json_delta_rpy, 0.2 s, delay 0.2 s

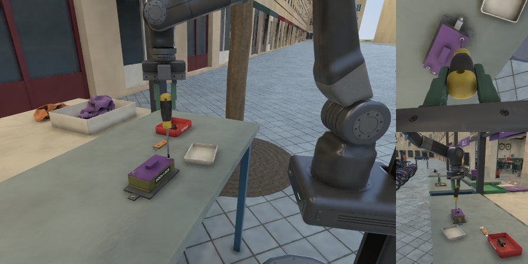R 562 34 225, 0 2 -100, -95 -31 0, 31. Base. Camera 364 643 404, 16 -91 -38, -99 -17 0

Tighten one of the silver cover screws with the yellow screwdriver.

{"arm": {"position": {"x": 1.1, "y": 0.3, "z": 0.0}, "rotation": {"roll": 0.0, "pitch": 0.0, "yaw": -24.0}, "grip": 0.00}}
